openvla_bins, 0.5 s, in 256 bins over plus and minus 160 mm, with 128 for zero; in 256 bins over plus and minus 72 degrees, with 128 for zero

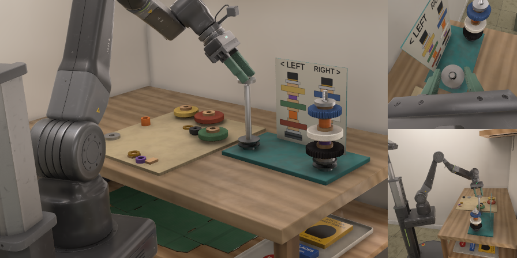R 134 -138 1653, 64 77 1, -36 32 -88, 47. Base. Camera 617, -6 -95 -32

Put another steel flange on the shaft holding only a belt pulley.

130 157 138 128 128 128 88 128 128 128
